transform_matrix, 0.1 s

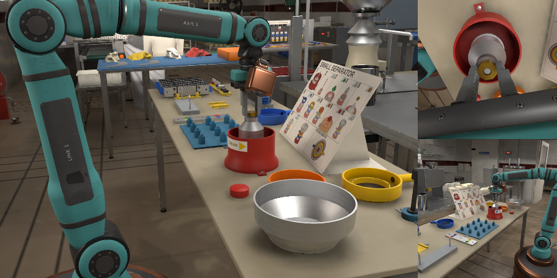R 528 -75 156, 0 0 -100, 93 -36 0, 29. Camera -234 -986 445, 53 79 -30, 83 -56 -3
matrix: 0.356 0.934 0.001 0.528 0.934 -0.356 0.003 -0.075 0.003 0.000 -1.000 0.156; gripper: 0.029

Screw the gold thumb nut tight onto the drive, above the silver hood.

matrix: 0.428 0.904 0.000 0.528 0.904 -0.428 0.003 -0.075 0.002 -0.001 -1.000 0.156; gripper: 0.019
